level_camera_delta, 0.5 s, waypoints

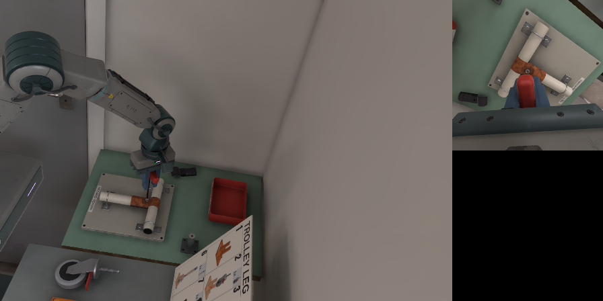R -43 925 888, -1 100 0, -84 -1 -54, 17. Base. Camera 1041, 12 65 75, 98 -19 0

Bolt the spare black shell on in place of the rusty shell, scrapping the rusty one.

R496500499499631501483 B500500500
